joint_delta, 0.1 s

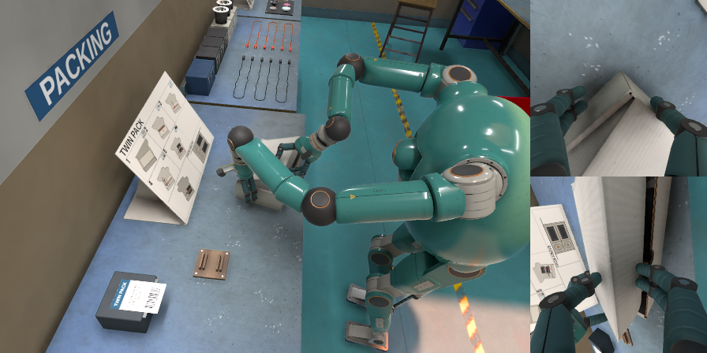R joints 104 29 -81 105 51 -89 -77, 512 50 116, 60 -1 -80, -80 4 -60, 46, tips 0 -32 145, 12 31 146, -12 31 146. L joints 85 37 -50 60 -103 90 -15, 620 134 58, 0 -18 -98, 64 -76 14, 90, tips 0 54 146, 12 -52 147, -12 -52 147. Torso joints 443. Base. Camera 355 892 901, 18 -69 -70, -95 -30 5

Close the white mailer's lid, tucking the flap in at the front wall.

R499501499497500503497485t500505500i500496500m500496500 L501499500498500500499501t500500500i500500500m500500500 B500500500
